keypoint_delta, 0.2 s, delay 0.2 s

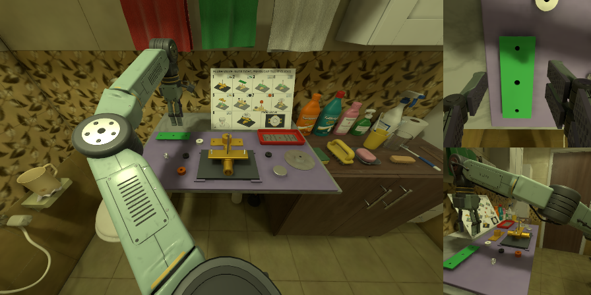R -186 317 575, 1 100 0, -1 0 -100, 62. Base. Camera 439, 0 65 76, 100 0 0

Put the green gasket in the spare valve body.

R457529501499501501500501501 B500500500
